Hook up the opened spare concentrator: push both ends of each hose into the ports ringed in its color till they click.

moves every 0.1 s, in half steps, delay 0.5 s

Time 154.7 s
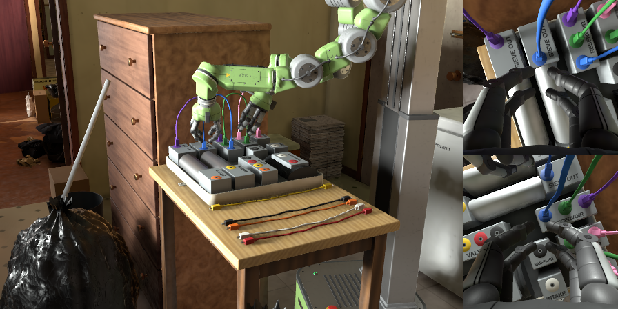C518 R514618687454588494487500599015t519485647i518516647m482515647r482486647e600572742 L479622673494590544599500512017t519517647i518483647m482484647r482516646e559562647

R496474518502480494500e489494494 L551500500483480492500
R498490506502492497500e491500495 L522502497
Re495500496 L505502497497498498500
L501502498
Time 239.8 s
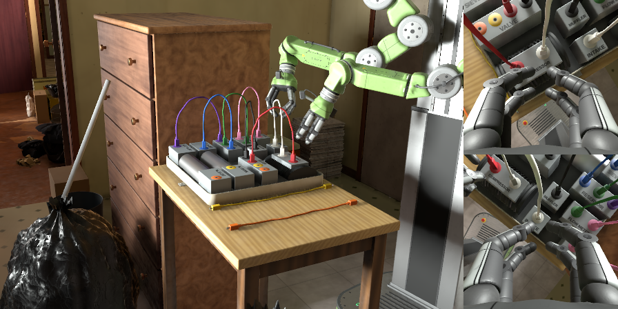C518 R544608710481590460409500542015t518485646i518516647m482515647r482485647e623561697 L564621665455589506514501599016t519516647i518484647m482485646r482516646e659566627

R469480387504480498500 L559500455496526492500
R489490382506478499500 L555500459496522492500
R503490383508476499500 L550498463496520492500
R513492403506478499500e490500477 L541498471497516495500
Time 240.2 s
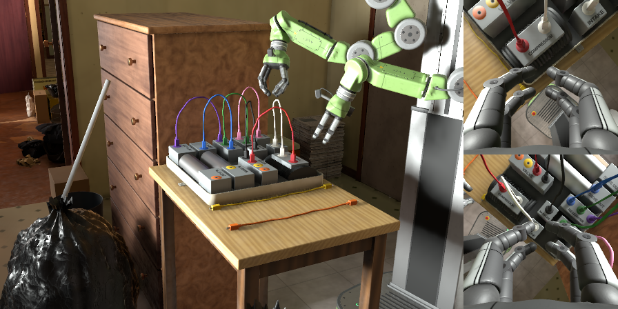C518 R535589701485592464407500538014t518485646i518515647m482515647r482485647e614556699 L577618657461591512530500595016t519516646i518484647m482485646r482516646e671568620

R514494430504484498500e492506484 L530496481497512498500
R510496465503492500500e496508492 L517498491
R506496487e498504496 L507498498498502499500e503498500
hold
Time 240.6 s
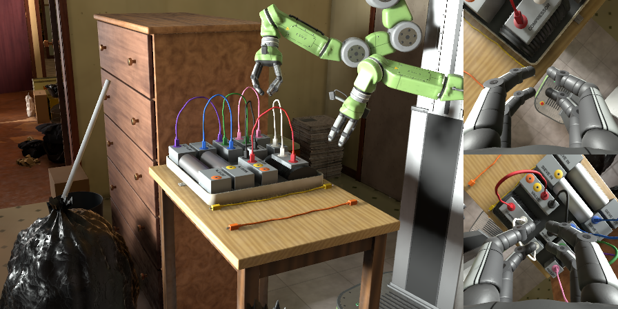C518 R529585678492594467403500523014t518485646i518515647m482515647r482485647e607554697 L589618648468593517546500589016t519516646i518484647m482485646r482516646e681567615

hold
L503500500
hold
hold
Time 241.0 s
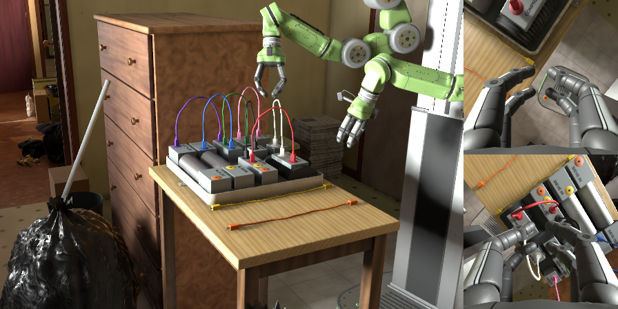C518 R531584666496595470401500514014t518485646i518515647m482515647r482485647e605554693 L594618644471594517552501585016t519516646i518484647m482484646r482516646e686567614

L503500500
hold
L503500500
L503500500
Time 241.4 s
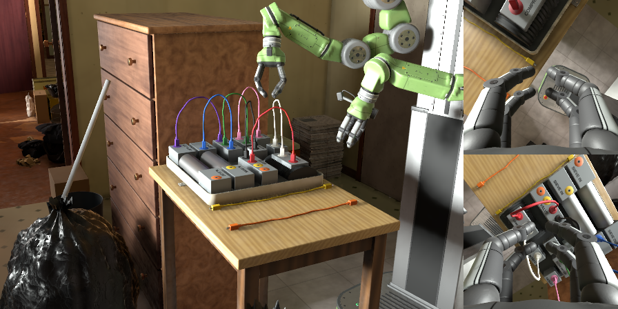C518 R531584666496595470401500514014t518485646i518515647m482515647r482485647e605554693 L594618645471594517553501585016t519516646i518484647m482484646r482516646e686566614

hold
B501497503
B502489511
B504477524
B507464537
B509454547
B511448553
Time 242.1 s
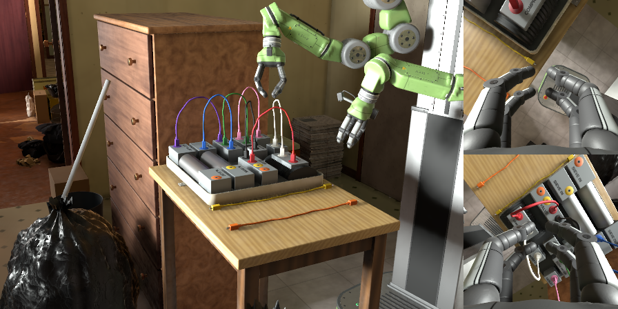C518 R531584666496595470401500514014t518485646i518515647m482515647r482485647e605554693 L594618645471594517553501585016t519516646i518484647m482484646r482516646e686567614

B511444557
R500500500 B512444558
B511447555
B510453549
